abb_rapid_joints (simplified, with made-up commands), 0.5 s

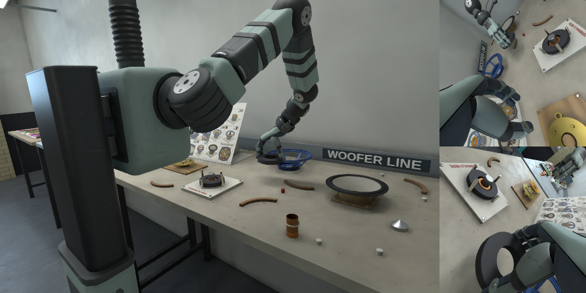R joints 132 15 5 103 -28 -32 -86, 461 -125 96, 1 0 -100, -6 100 0, 81, tips 12 -10 103, 18 85 105, 3 86 105, -11 84 102. L joints 145 72 42 118 51 -30 -106, 411 258 171, 1 0 -100, -34 94 0, 35, tips 12 -16 105, 20 -63 106, 6 -63 106, -9 -34 55. Torso joints 743. Base. Camera -272 -583 351, 70 67 -23, 67 -73 -7
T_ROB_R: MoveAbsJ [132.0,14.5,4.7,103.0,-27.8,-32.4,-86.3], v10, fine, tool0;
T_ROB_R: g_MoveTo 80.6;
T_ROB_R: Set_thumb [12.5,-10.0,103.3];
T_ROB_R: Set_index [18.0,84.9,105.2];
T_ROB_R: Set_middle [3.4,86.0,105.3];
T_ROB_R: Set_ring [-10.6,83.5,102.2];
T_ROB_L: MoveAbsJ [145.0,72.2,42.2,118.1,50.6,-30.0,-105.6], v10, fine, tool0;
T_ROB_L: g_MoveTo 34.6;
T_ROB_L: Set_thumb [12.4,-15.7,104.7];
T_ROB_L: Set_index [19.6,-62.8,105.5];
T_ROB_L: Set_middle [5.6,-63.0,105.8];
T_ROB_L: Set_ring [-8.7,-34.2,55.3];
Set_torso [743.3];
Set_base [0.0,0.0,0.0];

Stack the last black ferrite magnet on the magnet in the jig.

T_ROB_R: MoveAbsJ [131.6,15.3,4.2,102.2,-28.2,-33.2,-86.8], v200, fine, tool0;
T_ROB_R: g_MoveTo 68.2;
T_ROB_R: Set_thumb [12.2,32.2,104.4];
T_ROB_R: Set_index [16.8,64.0,107.6];
T_ROB_R: Set_middle [4.0,69.3,104.9];
T_ROB_R: Set_ring [-10.2,78.5,102.9];
T_ROB_L: MoveAbsJ [144.2,70.8,42.6,118.3,49.6,-29.5,-104.2], v200, fine, tool0;
T_ROB_L: g_MoveTo 35.0;
T_ROB_L: Set_thumb [12.5,-15.8,104.7];
T_ROB_L: Set_index [19.6,-63.1,105.5];
T_ROB_L: Set_middle [5.5,-63.6,105.8];
T_ROB_L: Set_ring [-8.7,-34.2,55.4];
Set_base [-20.9,73.8,-0.1];
